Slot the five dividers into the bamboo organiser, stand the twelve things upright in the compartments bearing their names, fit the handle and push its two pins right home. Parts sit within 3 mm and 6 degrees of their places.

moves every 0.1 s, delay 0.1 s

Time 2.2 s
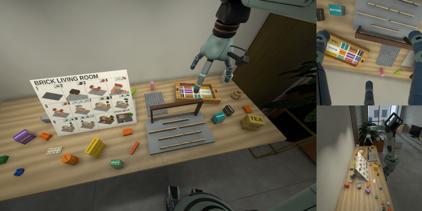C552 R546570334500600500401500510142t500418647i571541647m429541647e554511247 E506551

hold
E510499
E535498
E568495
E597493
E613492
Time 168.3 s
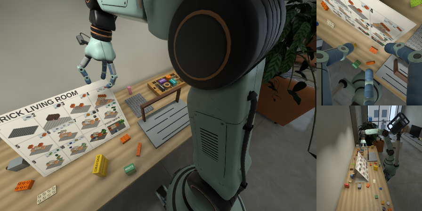C549 R446571336470593478573537558063t500460647i534520647m466519647e522515284 E464549

R523523461499475499500
R521525461500475499500
R520526461500476500500
R518526462499476500500
R517527461499475499500
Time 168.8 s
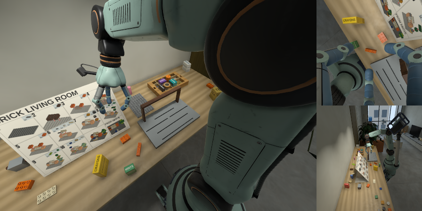C549 R458584314483593467540537584063t500460647i534520647m466519647e530511274 E464549

R515529461500476499500
R514529461500476500500
R513530461500476500500
R511531461500476500500
R509532461499476500500
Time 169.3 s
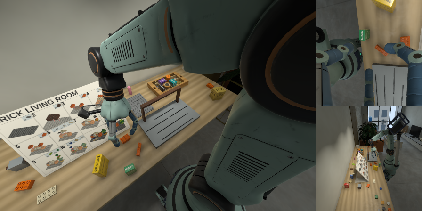C549 R467600292500593463498537593063t500460647i534520647m466519647e534510270 E464549

R508533461499476500500
R506535466500478500500
R504535473500483500500
R503530483499490500500
R501522494
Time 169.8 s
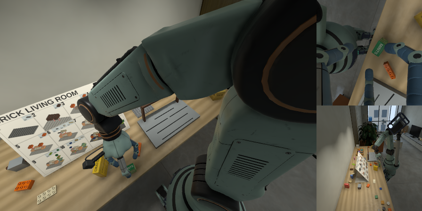C549 R472619273516593467460537584063t500460647i534520647m466519647e529511271 E464549

R500512499
hold
hold
hold
hold
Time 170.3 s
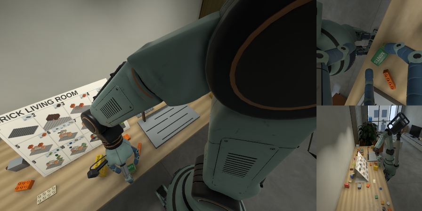C549 R472625271517593467457537582063t500460647i534520647m466519647e526512272 E464549

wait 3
R500509502
R501518503
R500519503
R500516501
R501510500
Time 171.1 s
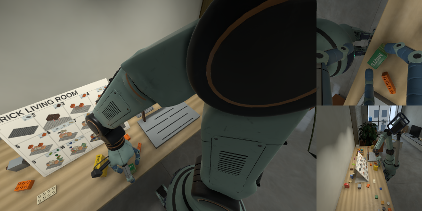C549 R472631272517593466457538582063t500460647i534520647m466519647e522513274 E464549

hold
R500500500
Rt500507500i495497500m506497500
Rt500502500i498499500m502499500
Rt500504499i495497499m505497499
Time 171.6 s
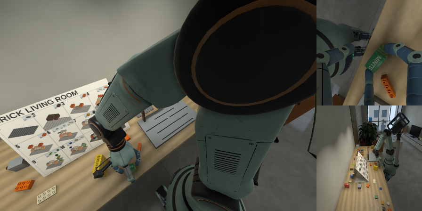C549 R472634272517593467457537582058t500463647i532519647m468518647e520513275 E464549

Rt500506500i496497500m505497500
Rt500505500
Rt500505500i496498500m504498500
Rt500504500i496498500m504498500
Rt500502499i498499499m502499499
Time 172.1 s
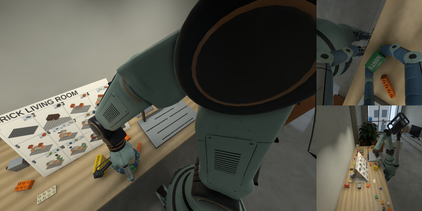C549 R472634272517593467457537582046t500470647i528516647m473515647e520513275 E464549

Rt500502499i496498498m504498498
hold
Ri496499499
Rm504499499
hold
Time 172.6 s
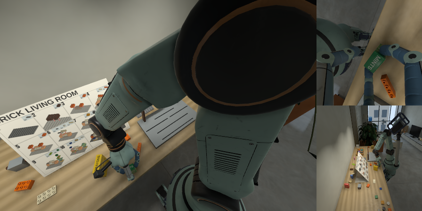C549 R472634272517593467457537582043t500472646i527514646m474514646e520513275 E464549

hold
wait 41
R500498500
R500488500
R500475500
R501462502
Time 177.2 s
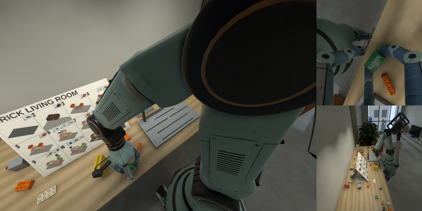C549 R472630272517593467457537582043t500472646i527515646m474514646e522513274 E464549

R502453505
R503450511
R504451517500501500500
R505455524500505499500
R507459530500510499500
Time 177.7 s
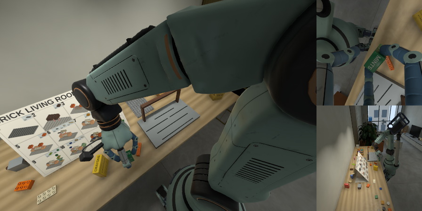C549 R474604278515593467458537583043t500472646i527515646m474514646e536510268 E464549

R509466537500520499500
R512472542500528500500
R513479546500530500500
R513484550500530499500
R512491551500528499500
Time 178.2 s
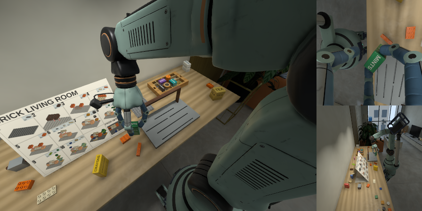C549 R479588300499593463498537593043t500472646i527515646m474514646e540509264 E464549

R513495552500526500500
R514497553501526500500
R514499552501526499500
R513501551501526499500
R513502552501526500500
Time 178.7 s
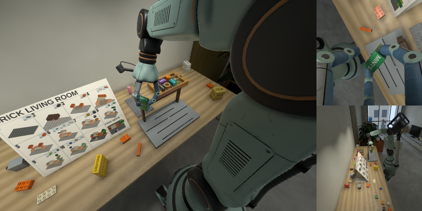C549 R486585328481592467543538582043t500472646i527515646m474514646e535510270 E464549

R513503552501526500500
R514504552501526500500
R514505553501527500500
R513507552501527500500
R513508551501526500500
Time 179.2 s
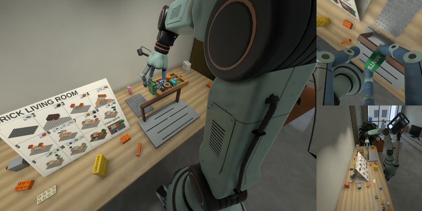C549 R493587357467592480577538552043t500472646i527515646m474514646e532513284 E464549

R513509551501526500500
R513511551501526500500
R513512551501527500500
R513513551501527500500
R512514551501526500500
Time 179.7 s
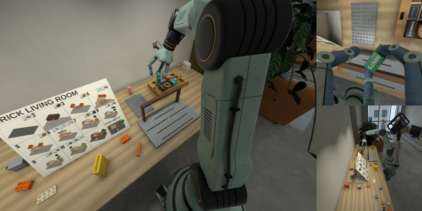C549 R499592385462592498592538509043t500472646i527515646m474514646e533519299 E464549

R512515550501526500500
R512517550501527500500
R513517550502527499500
R513517550502526499500
R512518550501526500500
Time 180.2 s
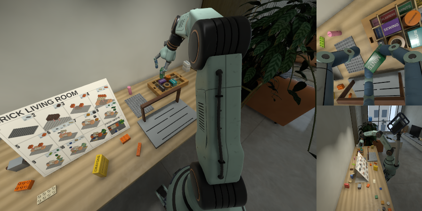C549 R506600412466593516586538465043t500472646i527515646m474514646e534528314 E464549

R511518549501526500500
R511517548502525499500
R510516546502524499500
R508514537501520500500
R506510526501514500500
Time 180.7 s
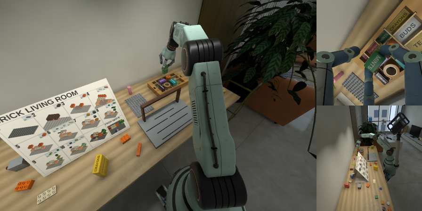C549 R512608438477593530562537431043t500472646i527515646m474514646e534544331 E464549

R504505513
R501502503501502500500
hold
hold
hold
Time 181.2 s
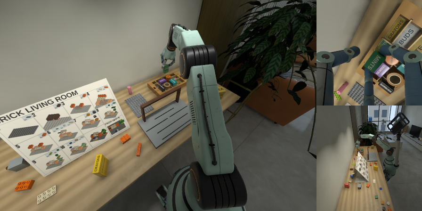C549 R514610443480592533555538426043t500472646i527515646m474514646e533550335 E464549

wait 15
R499510502499500501500
R499521502498500501500
R500528502
R500529501
R500528499
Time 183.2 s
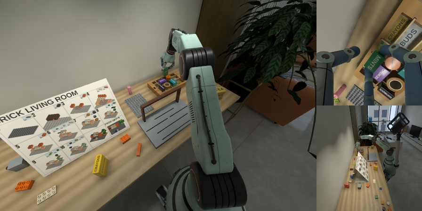C549 R513618443479593531555537425043t500472646i527515646m474514646e533553337 E464549

R500524499
R500518500
R500512500
R500506500t500498500i498500500m501500500
Rt500495500i501502500m498503500
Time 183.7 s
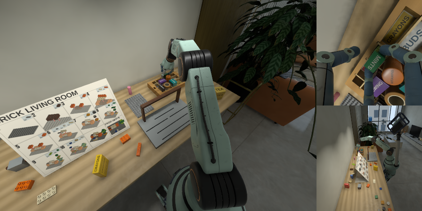C549 R513630443479593531555537425043t500472646i527515646m474514646e533555338 E464549

Rt500492501i504503501m495504501
Ri504503500m495504500
hold
Ri501501500
hold
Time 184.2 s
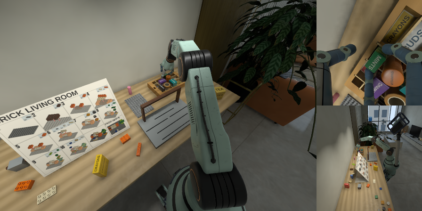C549 R513630443479593531555537425056t500464647i531518646m469518646e533555339 E464549

hold
R500491500
R500480499
R501470496
R501465493
R502465486
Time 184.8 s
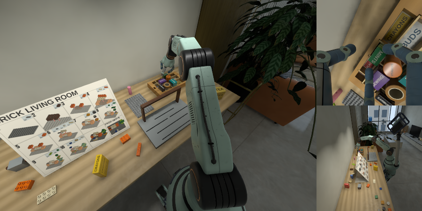C549 R513622442479593531555538425056t500464647i531518647m468518646e533552337 E464549

R503470479
R503478480
R502486485
R500494493
R500498498
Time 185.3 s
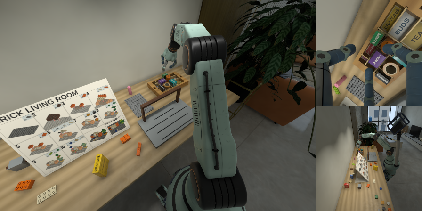C549 R515608434479593532555538425056t500464647i531518647m468518646e534540328 E464549

hold
hold
hold
B500497500
B500493500
B500489500
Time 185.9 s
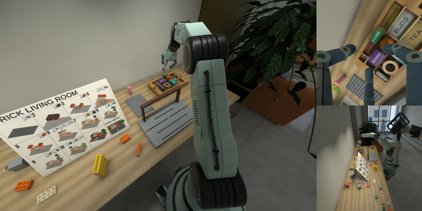C549 R515607433479593531555537425056t500464647i531518647m468518646e534540327 E464549

B500486500
B500483500
B500480500
B501477501
B501474501
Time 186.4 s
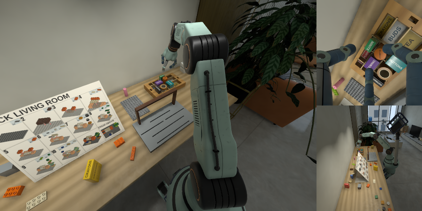C549 R515608433479593531555537425056t500464647i531518647m468518646e533540327 E464549

B500471500
B500469500
B500468500
R500500501 B500466501
B501464501
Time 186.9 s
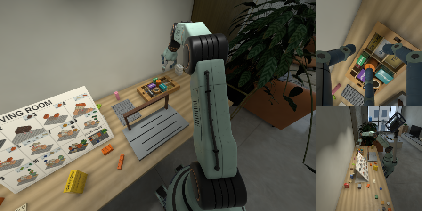C549 R515608433479593531555537425056t500464647i531518647m468518646e532540326 E464549

B501463500
B500462500
B500462501
B500462501
B501462500
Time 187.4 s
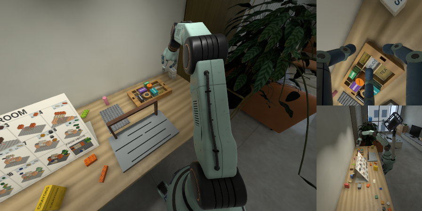C549 R515608433479593531555537425056t500464647i531518647m468518646e532540326 E464549

B501462500
B500463501
B500464501
B500466500
B501468500
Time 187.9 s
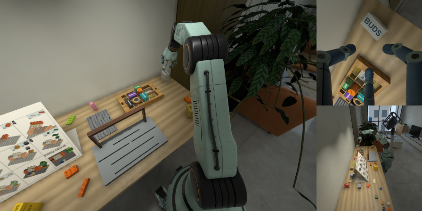C549 R515608433479593531555537425056t500464647i531518647m468518646e532540326 E464549

B501470500
B500471500
B500474501
B500477501
B500480500
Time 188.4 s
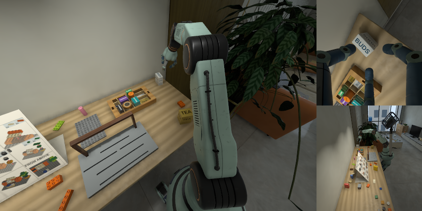C549 R515608433479593531555537425056t500464647i531518647m468518646e532540327 E464549

B500484500
B500487500
B500490500
B500493500
hold
